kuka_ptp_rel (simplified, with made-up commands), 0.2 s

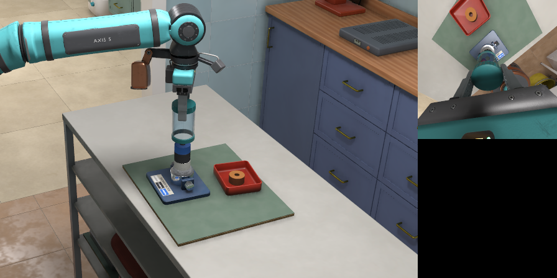R joints -1 9 75 0 95 -166, 742 16 232, 0 0 -100, -22 -98 0, 58. Camera 537 -1515 1024, 15 86 -49, 99 -15 4

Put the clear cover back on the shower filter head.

PTP_REL {A1 0.00, A2 -0.39, A3 3.29, A4 0.00, A5 -2.90, A6 -0.01}
GRIP(51.8)
